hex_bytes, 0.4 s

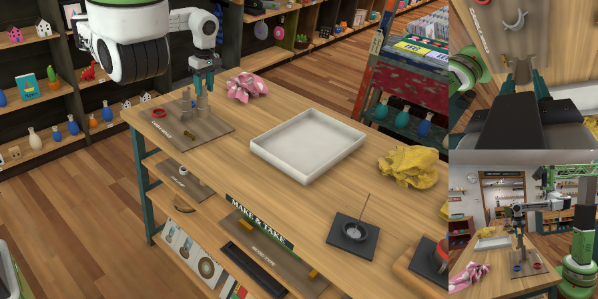R -49 582 1102, 0 100 0, 75 0 66, 38. Base. Camera 757, 2 61 79, 100 -4 0

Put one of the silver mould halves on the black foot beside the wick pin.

56980B6307FE805B54ACB800800800
